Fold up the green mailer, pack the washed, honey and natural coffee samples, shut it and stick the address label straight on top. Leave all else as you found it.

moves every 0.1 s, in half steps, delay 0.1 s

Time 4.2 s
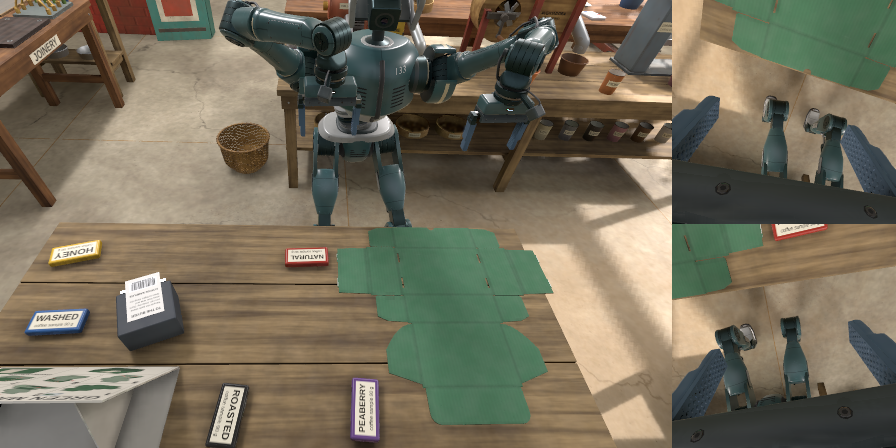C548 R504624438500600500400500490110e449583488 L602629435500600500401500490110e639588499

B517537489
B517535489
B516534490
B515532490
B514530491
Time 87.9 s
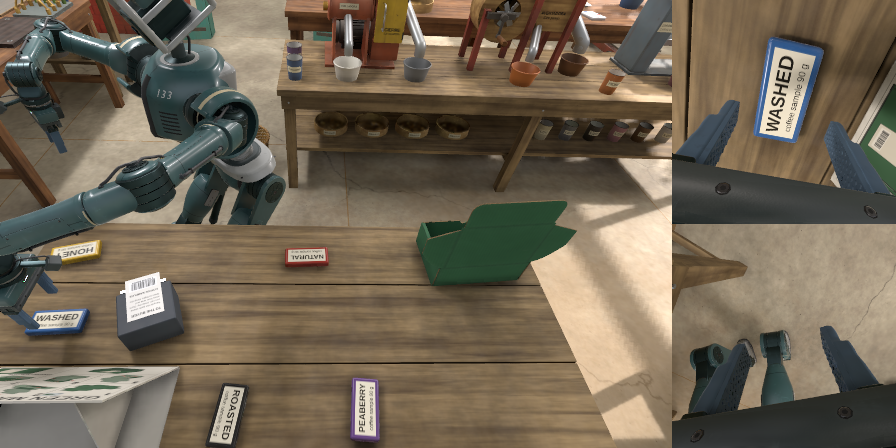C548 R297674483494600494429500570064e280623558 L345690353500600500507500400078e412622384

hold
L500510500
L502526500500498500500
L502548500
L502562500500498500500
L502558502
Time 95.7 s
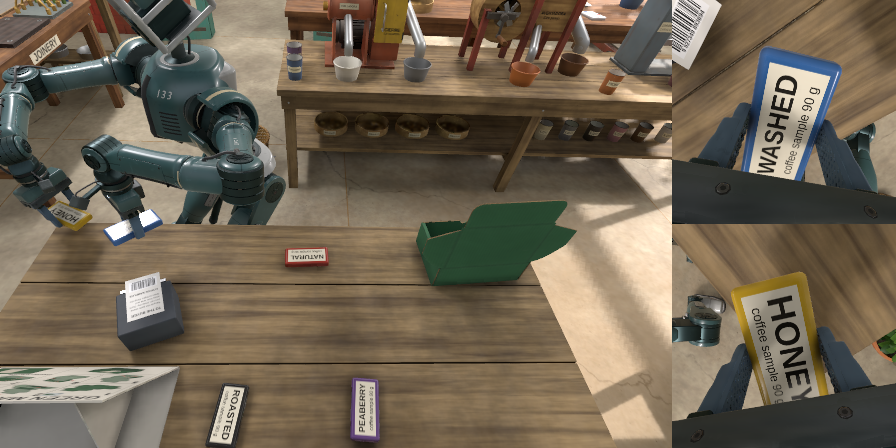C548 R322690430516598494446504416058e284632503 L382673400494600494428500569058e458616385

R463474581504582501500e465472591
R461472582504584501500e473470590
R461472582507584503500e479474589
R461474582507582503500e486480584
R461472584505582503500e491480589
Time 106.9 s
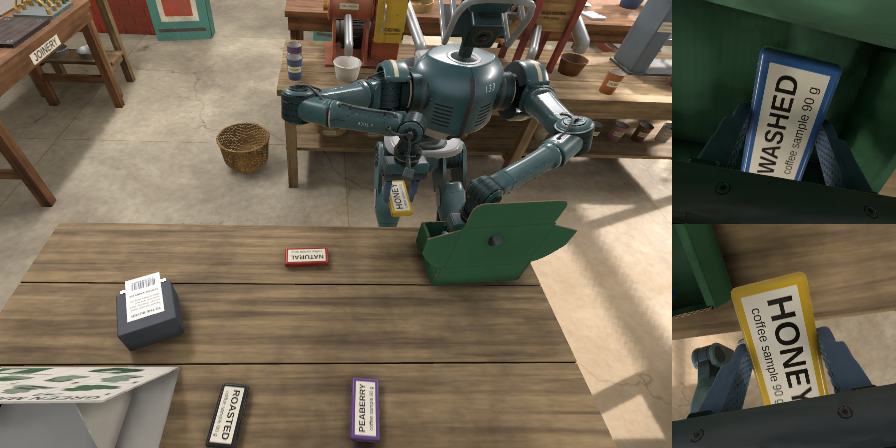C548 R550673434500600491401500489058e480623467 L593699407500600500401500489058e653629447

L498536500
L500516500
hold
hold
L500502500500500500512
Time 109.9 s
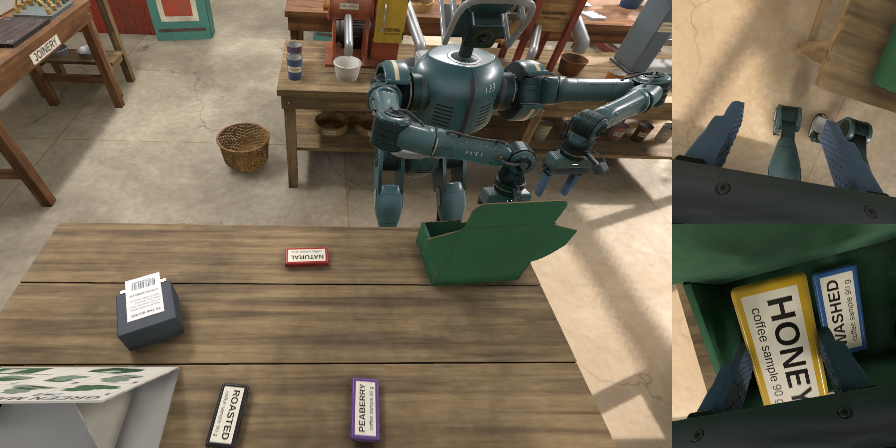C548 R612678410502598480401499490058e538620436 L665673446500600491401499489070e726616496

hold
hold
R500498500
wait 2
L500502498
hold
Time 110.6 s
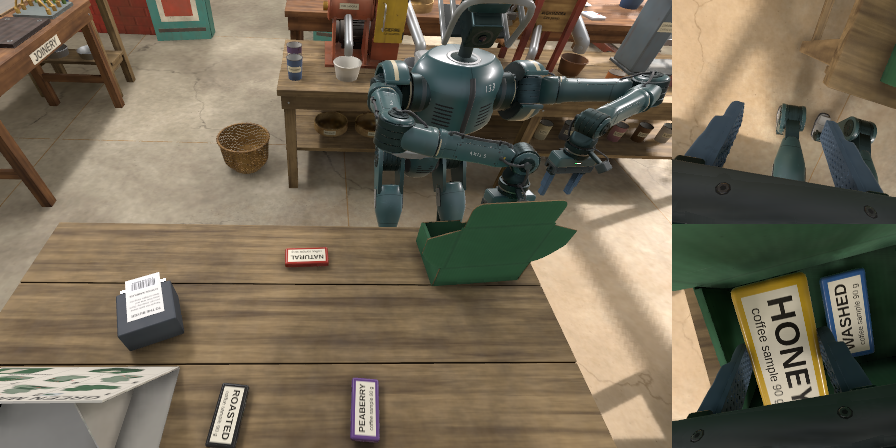C548 R613678409502598479401500490058e538620436 L666673447501600491401500489070e726616496

L500500500
hold
hold
R500518500
R500540500
R500570502500498500500
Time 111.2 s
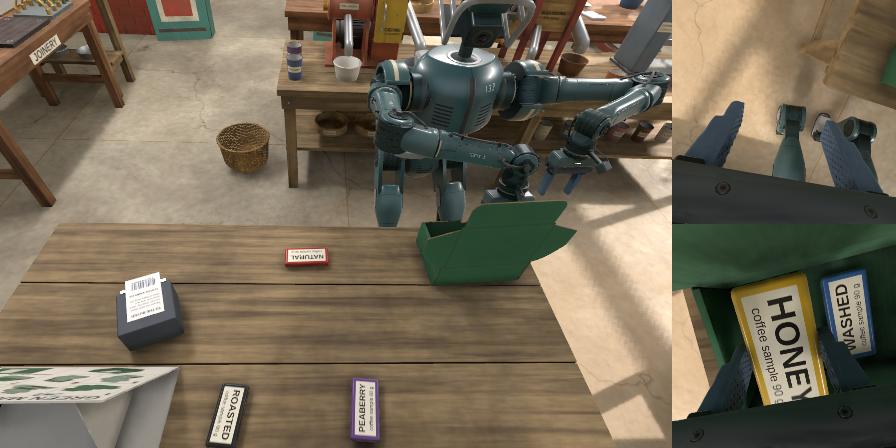C548 R613681409502598479401500490058e538622436 L666673447501600491401500489070e726616496

R500588502e503538495
R500592502
R500580500
R498556500
R498534500
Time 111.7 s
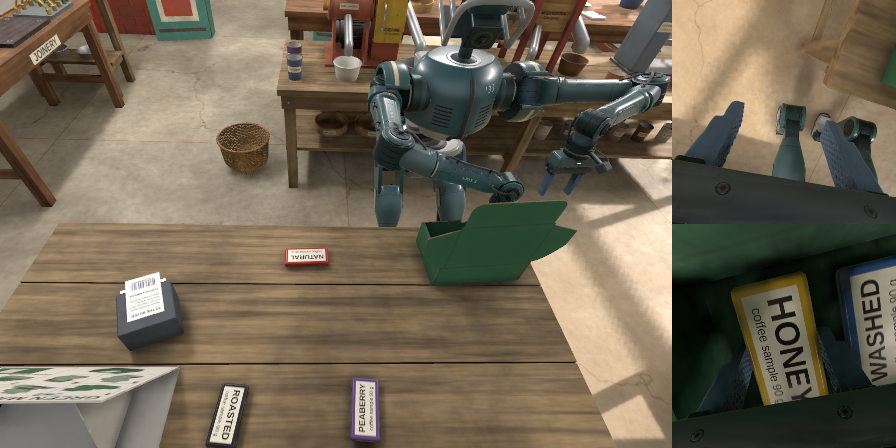C548 R613702409502598479401500489058e540632435 L666673447501600491401500489070e726617496

R500516500
hold
hold
hold
R500498500500500500512
hold
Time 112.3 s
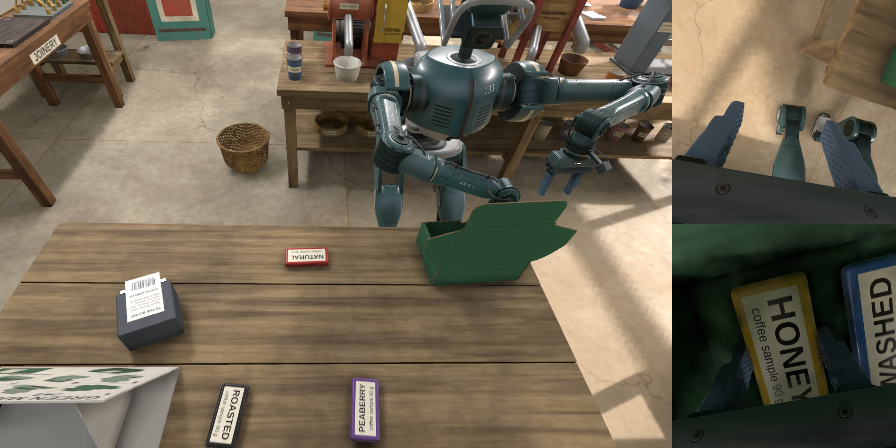C548 R613704409502598479401500489059e540633435 L666673447501600491401500489070e726617496

hold
hold
R500492500
R500476500
R500444500
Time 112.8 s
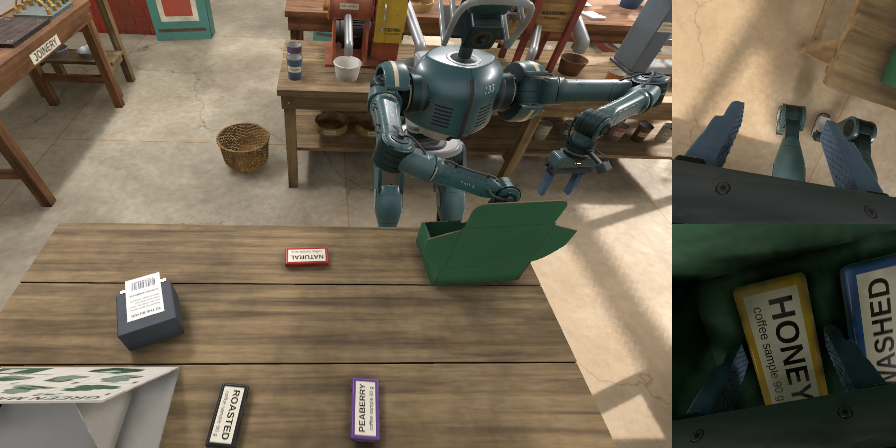C548 R613702409502598479401500489070e540632435 L666673447501600491401500489070e726617496

R500410500e490452504
R496396499e489442506
R488402500500496500500e483450507
R464430500500486500500e457466509
R427464498500474500500e421484513
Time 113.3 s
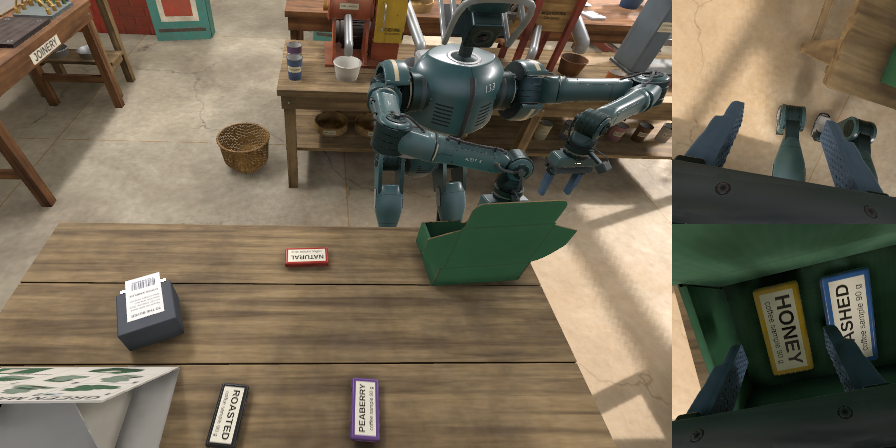C548 R610679409503598479401500485070e534620436 L666674447501600491401500489070e726616496

R396488495502464500500e392502520
R380498496502458500500e376508533
R372500497500454502500
R370502498500454502500
R370502498500454502500
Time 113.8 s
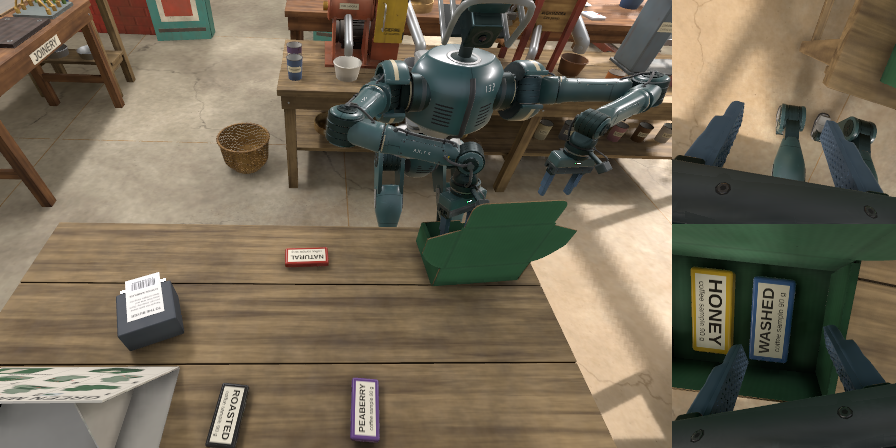C548 R579678409511598482414500450070e503623446 L666674447501600491401500489070e726616496

R372502497500454500500
R370504498500454500500e409516576
R370510498500454502500
R370514498500454502500
R372518497500454502500
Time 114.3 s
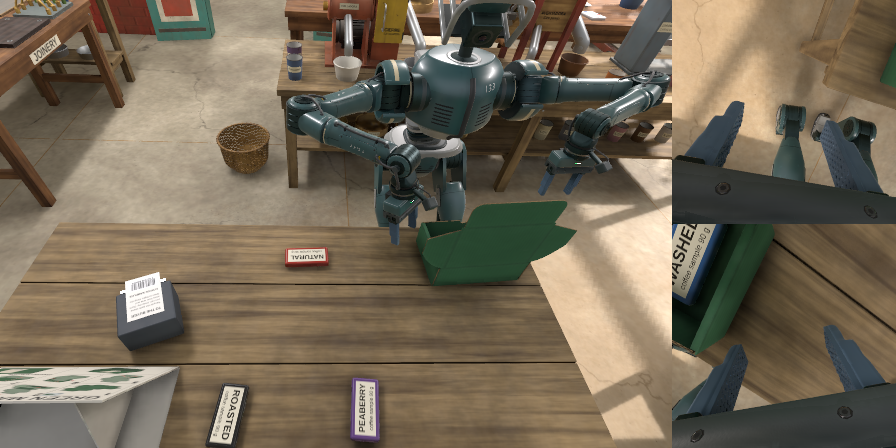C548 R545679408517598487441500419070e480628466 L666673447501600491401500489070e726616496

R370520498500454502500
R370522498500454502500
R372524499500454502500
R372524499500452502500
R374524499500454502500
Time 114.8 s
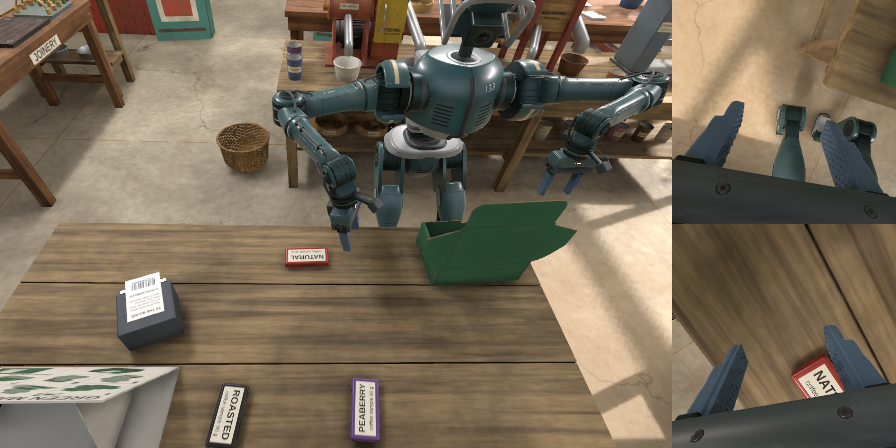C548 R511685408521598496479500402070e472633480 L666673447501600491401500489070e726616496

R382522498500458500500e492500515 Le500500500
R402518498500464500500
R433510499500474502500
R464506500500486502500
R486502498
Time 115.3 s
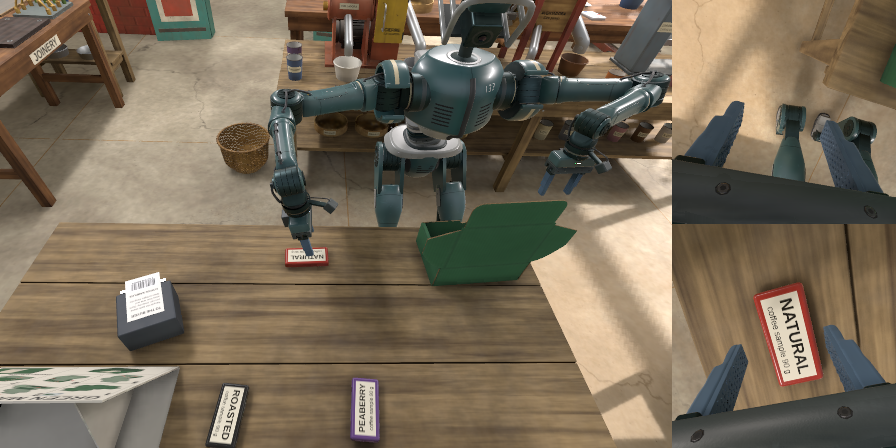C548 R489689407521598502506500400070e471633481 L666673447501600491401500489070e726616496

hold
hold
hold
R502512500500500500508
R502526500
R502548502500498500500
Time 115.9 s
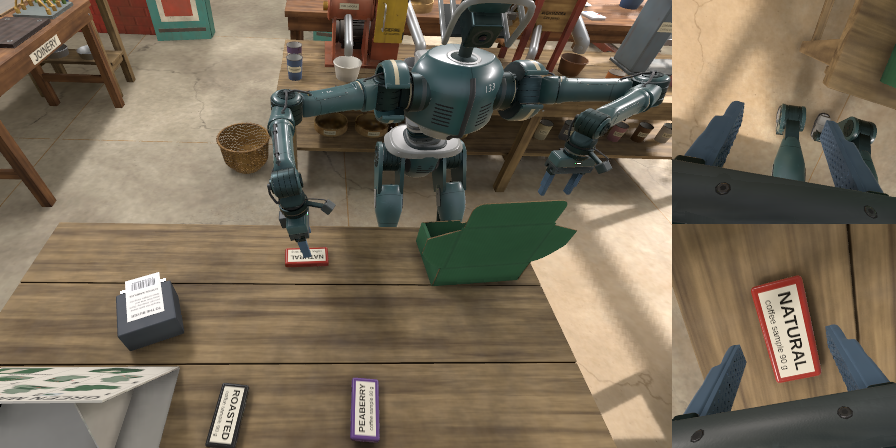C548 R489692407521598501506500400078e471634481 L666673447501600491401500489070e726616496

R502560502
R502558500
R502544500
R502530500
R500520500498500502500
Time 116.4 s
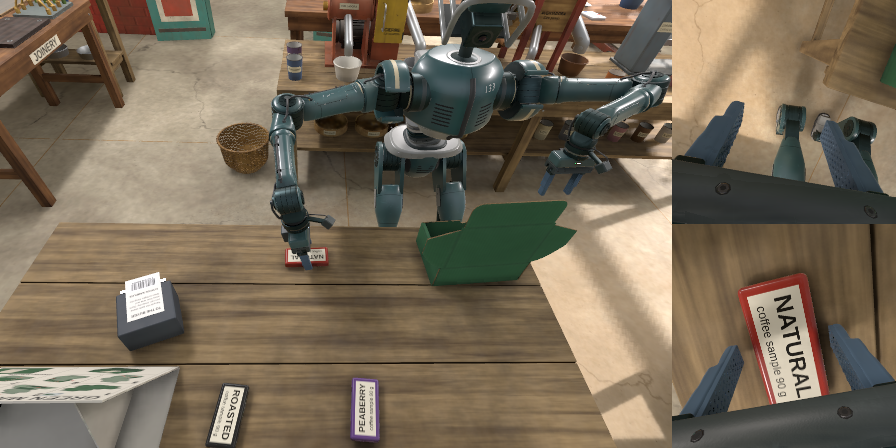C548 R490704407521598502507500400078e471637480 L666673447501600491401500489070e726616496

R500512500
hold
hold
R500500500500500498477
hold
R500500500500500500500
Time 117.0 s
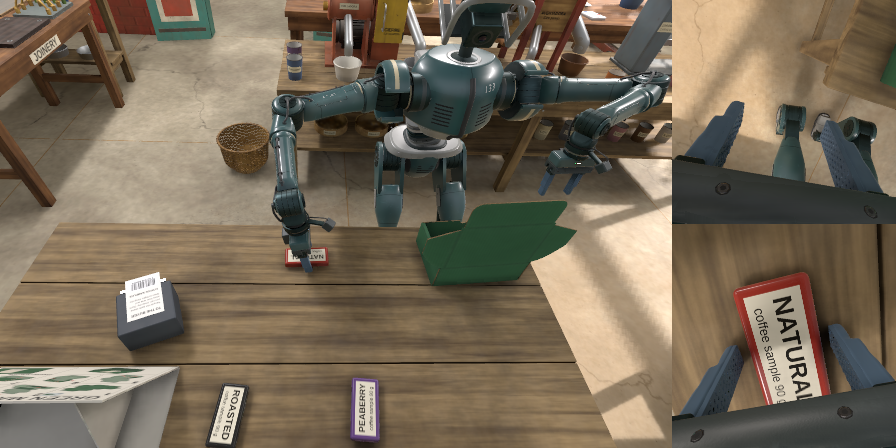C548 R490706407521598501507500400078e471637480 L666673447501600491401500489070e726616496

hold
hold
hold
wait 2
R500498500
R500484500
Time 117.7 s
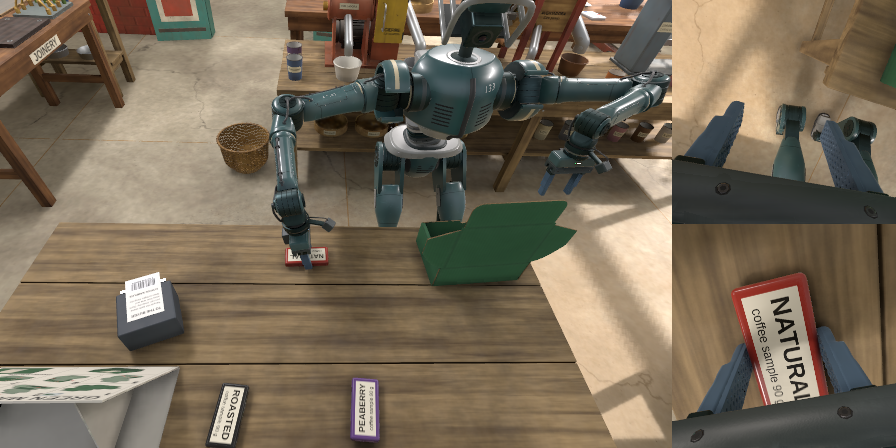C548 R490706407520598501507500400058e471637480 L666673447501600491401500489070e726616496

R504466499500502500500
R528450499500512500500
R559444498500524500500
R591444499500538500500e500482498 Le500500500
R611448499500548498500
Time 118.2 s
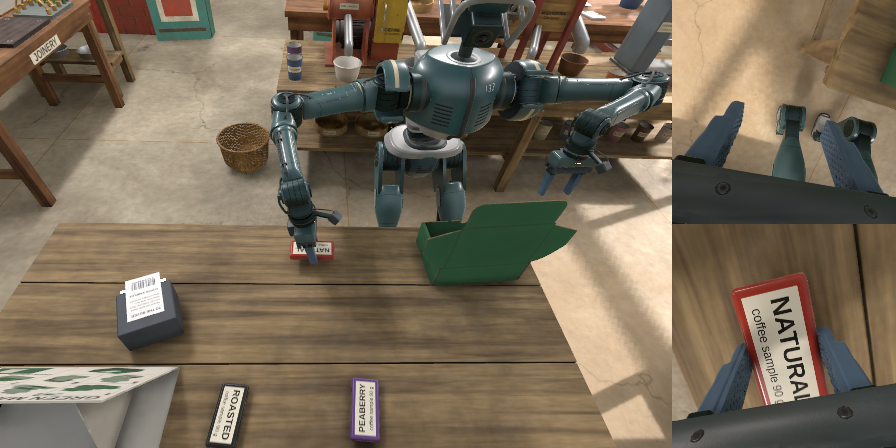C548 R498695407520598498495500400058e471634481 L666673447501600491401500489070e726616496

R621450498500552498500
R623452497500552498500
R624454499502554498500
R624456499502554498500e533476446
R626464499500556498500
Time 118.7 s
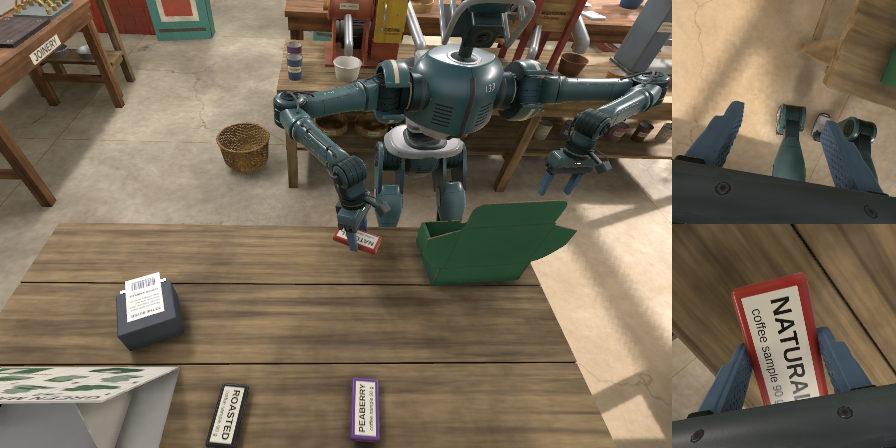C548 R529683407518598490450500413058e476630472 L666673447501600491401500489070e726616496

R628472499500556500500
R628482499500556498500
R630490498500556498500
R630496500500558498500e592476421
R628500503500558498500e599472428
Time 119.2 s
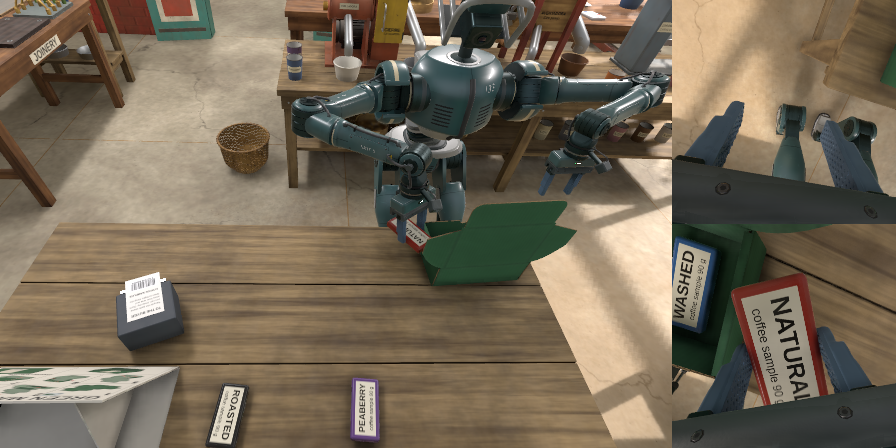C548 R563677407511598482415500448058e494624452 L666673447501600491401500489070e726616496

R622498502500554498500
R610498502500548498500
R581498500500536498500
R551500500500524498500
R522500500
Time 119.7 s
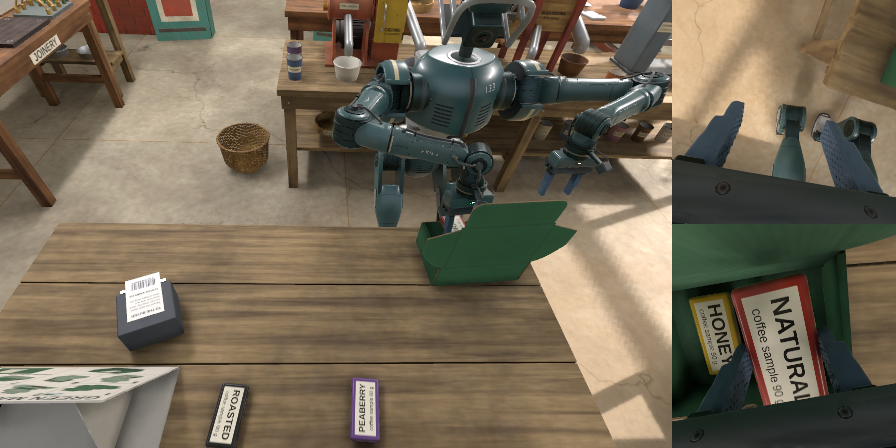C548 R590677407503598479401500486058e517621440 L666674447501600491401500489070e726616496

R506500499500504500500
R500498500
hold
R500502500
R500514500
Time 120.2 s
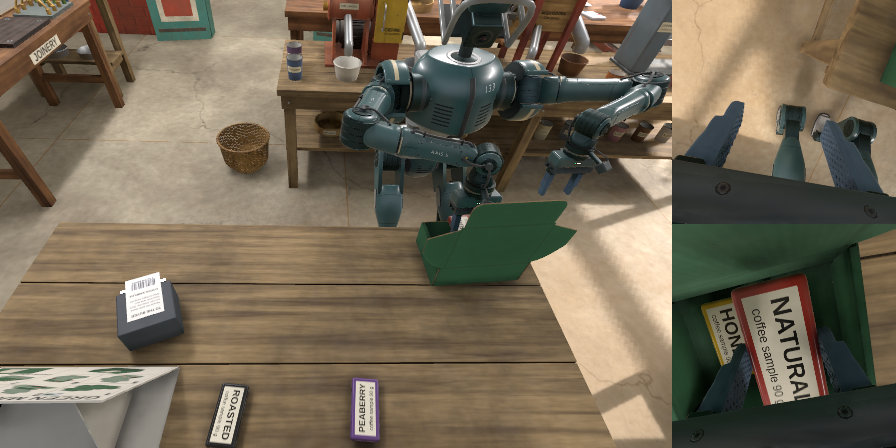C548 R592677407503598479401500490058e518621440 L666673447501600491401500489070e726616496

R500532500
R500556500e503522495
R498576500e499528496
R500576500
R500564502
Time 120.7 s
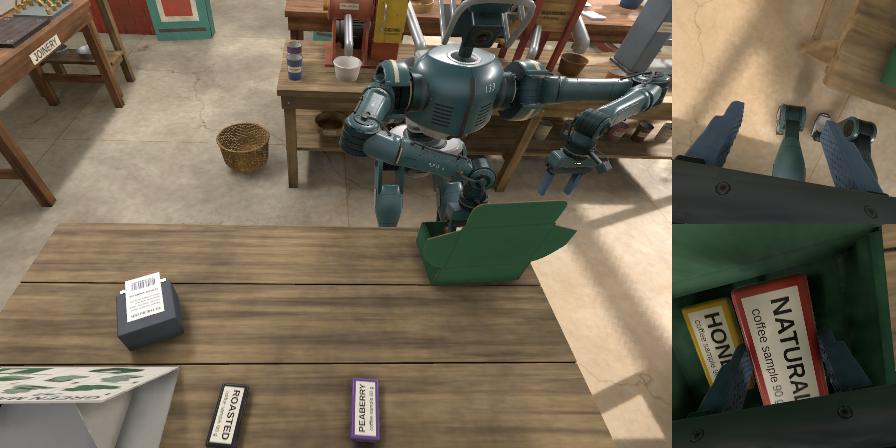C548 R592692407503598479401500490058e519627439 L666673447501600491401500489070e726616496

R500546500
R500528500
R500512500
R500504502
hold
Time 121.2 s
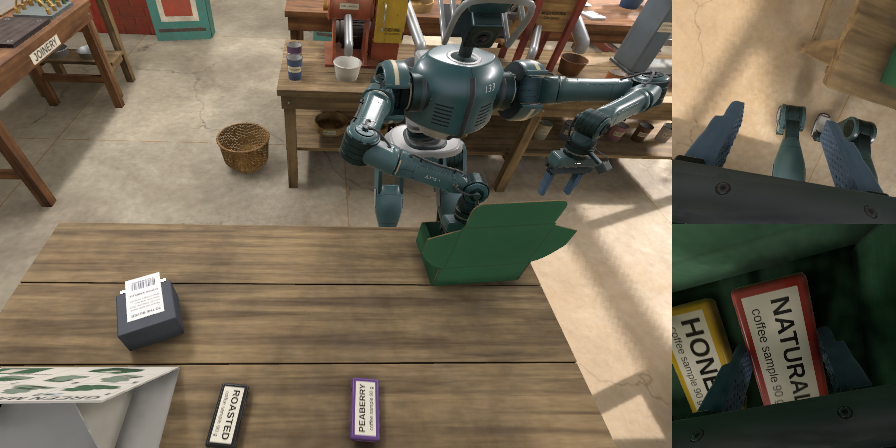C548 R592699407503598479401501490058e519631438 L666673447501600491401500489070e726616496

hold
R500500500500500500512
hold
hold
hold
